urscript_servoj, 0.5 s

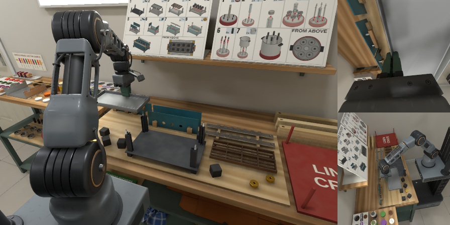R joints -21 34 83 0 62 110, 547 187 188, 1 0 -100, -100 -2 -1, 3. Torso joints 534. Base. Camera -120 -298 560, 79 32 -52, 36 -93 -3
servoj([-0.3681, 0.5904, 1.4556, -0.0032, 1.0875, 1.9224])
rq_move(247)
set_torso([0.534])
set_base([0.000, 0.000, 0.0000])

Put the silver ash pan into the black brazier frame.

servoj([-0.1961, 0.3186, 1.8427, -0.0026, 0.9804, 1.7581])
rq_move(255)
set_base([0.000, 0.000, -0.0003])
